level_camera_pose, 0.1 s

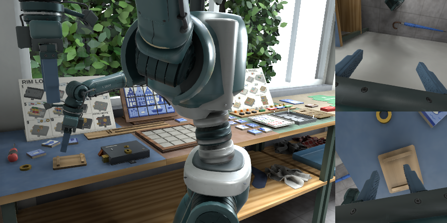R -368 375 935, -26 96 -8, -30 0 95, 50. L -217 92 507, 1 100 0, 43 0 -90, 110. Base. Camera 452, 0 25 97, 100 -2 0
R408594484474596492470500595050 L446523377501600500543500410110 B500500500

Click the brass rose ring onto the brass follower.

R393594480466594492477500597050
